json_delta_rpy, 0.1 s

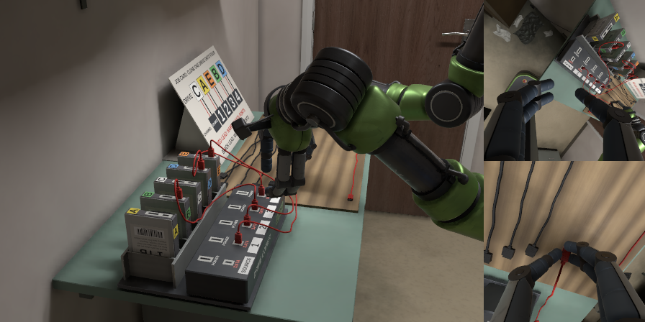R 527 -388 74, -2 -6 -100, -86 -51 4, 5, tips 0 -12 146, 12 8 146, -12 12 146. L 467 212 322, 25 -28 -93, 52 -77 37, 32, tips 0 25 146, 12 -24 146, -12 -24 146. Base. Camera 317 923 690, 24 -87 -43, -96 -26 -2

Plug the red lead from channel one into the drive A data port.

{"right": {"position": {"x": -0.7, "y": 4.0, "z": 13.2}, "rotation": {"roll": 1.6, "pitch": -0.4, "yaw": -0.5}, "grip": 0.00}, "left": {"position": {"x": 1.8, "y": -23.1, "z": -1.4}, "rotation": {"roll": -0.8, "pitch": 1.6, "yaw": -1.3}}}
